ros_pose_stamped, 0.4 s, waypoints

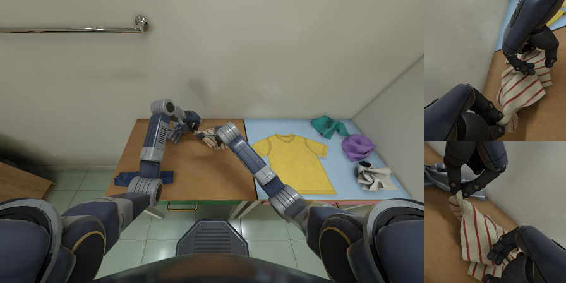R 534 -32 843, 0 0 -100, 100 9 0, 20, tips 15 29 124, 24 64 126, 6 65 126, -10 40 66, -21 39 60. L 588 98 876, 5 5 -100, -62 79 0, 0, tips 16 -41 125, 24 -50 126, 6 -44 124, -10 -43 56, -22 -42 51. Base. Head 0 54. Camera 107 0 1448, 58 0 -82, 0 -100 0
right_pose: {position: {x: 0.5336, y: -0.0322, z: 0.8431}, orientation: {x: 0.675, y: 0.738, z: 0.000, w: 0.002}}
right_gripper: {position: 0.0203}
right_thumb: {thumb_x: 0.0149, thumb_y: 0.0292, thumb_z: 0.1242}
right_index: {index_x: 0.0237, index_y: 0.0645, index_z: 0.1259}
right_middle: {middle_x: 0.0062, middle_y: 0.0646, middle_z: 0.1256}
right_ring: {ring_x: -0.0098, ring_y: 0.0401, ring_z: 0.0662}
right_little: {little_x: -0.0213, little_y: 0.0390, little_z: 0.0596}
left_pose: {position: {x: 0.5879, y: 0.0981, z: 0.8758}, orientation: {x: -0.327, y: 0.944, z: 0.014, w: 0.034}}
left_gripper: {position: 0.0000}
left_thumb: {thumb_x: 0.0164, thumb_y: -0.0415, thumb_z: 0.1246}
left_index: {index_x: 0.0244, index_y: -0.0500, index_z: 0.1256}
left_middle: {middle_x: 0.0063, middle_y: -0.0443, middle_z: 0.1242}
left_ring: {ring_x: -0.0105, ring_y: -0.0431, ring_z: 0.0558}
left_little: {little_x: -0.0219, little_y: -0.0420, little_z: 0.0508}
base: {forward: 0.0000, left: 0.0000, turn_left: 0.000}
head: {pan: 0.002, tilt: 0.951}

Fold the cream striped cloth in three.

right_pose: {position: {x: 0.5339, y: -0.0324, z: 0.8431}, orientation: {x: 0.675, y: 0.738, z: 0.000, w: 0.002}}
right_thumb: {thumb_x: 0.0146, thumb_y: 0.0297, thumb_z: 0.1245}
right_index: {index_x: 0.0236, index_y: 0.0636, index_z: 0.1249}
right_middle: {middle_x: 0.0062, middle_y: 0.0639, middle_z: 0.1259}
right_ring: {ring_x: -0.0099, ring_y: 0.0401, ring_z: 0.0662}
right_little: {little_x: -0.0215, little_y: 0.0391, little_z: 0.0594}
left_pose: {position: {x: 0.5916, y: 0.0982, z: 0.8990}, orientation: {x: -0.322, y: 0.946, z: 0.013, w: 0.039}}
left_thumb: {thumb_x: 0.0157, thumb_y: -0.0525, thumb_z: 0.1199}
left_index: {index_x: 0.0219, index_y: -0.0427, index_z: 0.1236}
left_middle: {middle_x: 0.0059, middle_y: -0.0419, middle_z: 0.1229}
left_ring: {ring_x: -0.0107, ring_y: -0.0434, ring_z: 0.0555}
left_little: {little_x: -0.0212, little_y: -0.0412, little_z: 0.0515}
base: {forward: 0.0000, left: 0.0001, turn_left: 0.000}
head: {pan: -0.001, tilt: 0.951}
